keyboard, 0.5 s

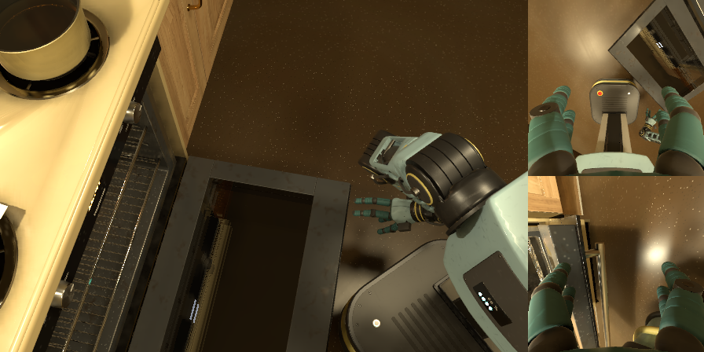R 297 1287 494, -74 66 14, 65 75 -14, 112, tips 18 -66 131, 19 66 131, -19 66 131, -19 -66 131. L 120 712 -37, 0 100 0, -55 0 84, 112, tips 19 66 131, 19 -66 131, -19 -66 131, -19 66 131. Camera 1549, 0 90 43, 100 0 0

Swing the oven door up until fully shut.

R> f35 x1
